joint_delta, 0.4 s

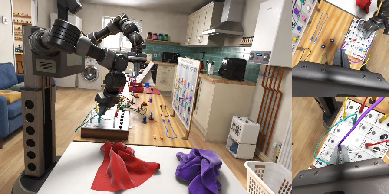R joints 102 49 -120 101 -68 32 0, 429 -329 884, -36 30 -88, 64 76 0, 9. L joints 123 -7 -118 80 -36 27 -58, 561 -133 1076, 15 -40 -90, -94 -34 0, 2. Torso joints 703. Base. Camera 711 -1260 1215, -7 97 -23, 99 10 10

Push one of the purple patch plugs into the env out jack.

R484497498490510491494491 L500499500498500501500498 B500500500
